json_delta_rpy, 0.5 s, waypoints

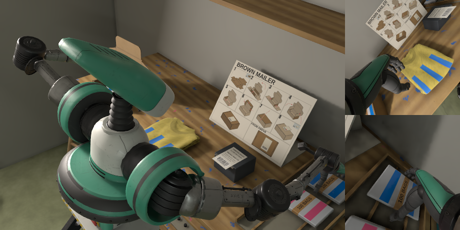R 727 -283 27, 0 0 -100, 100 7 0, 96, tips 16 -24 116, 21 117 117, 4 118 118, -13 118 114, -28 114 95. L 372 371 158, -1 -2 -100, -94 35 1, 45, tips 15 -17 125, 21 -77 125, 4 -77 125, -13 -78 122, -27 -80 109. Base. Camera -354 -753 1060, 50 65 -58, 79 -61 0

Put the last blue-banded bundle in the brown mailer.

{"right": {"position": {"x": 0.0, "y": -0.6, "z": -6.9}, "rotation": {"roll": 0.3, "pitch": -0.1, "yaw": -0.2}, "thumb": {"thumb_x": -0.5, "thumb_y": 16.3, "thumb_z": 7.7}, "index": {"index_x": -0.5, "index_y": -8.2, "index_z": 5.2}, "middle": {"middle_x": 0.0, "middle_y": -14.6, "middle_z": 6.9}, "ring": {"ring_x": 0.0, "ring_y": -13.8, "ring_z": 6.9}, "little": {"little_x": 0.4, "little_y": -13.9, "little_z": 9.0}}, "left": {"position": {"x": -0.4, "y": 0.5, "z": 0.2}, "rotation": {"roll": 0.2, "pitch": 0.0, "yaw": 0.0}, "thumb": {"thumb_x": 0.1, "thumb_y": -0.1, "thumb_z": 0.0}, "ring": {"ring_x": 0.1, "ring_y": 0.4, "ring_z": 0.0}, "little": {"little_x": -0.1, "little_y": 0.2, "little_z": 0.0}}, "base": {"forward": 0.0, "left": 0.2, "turn_left": 0.0}}
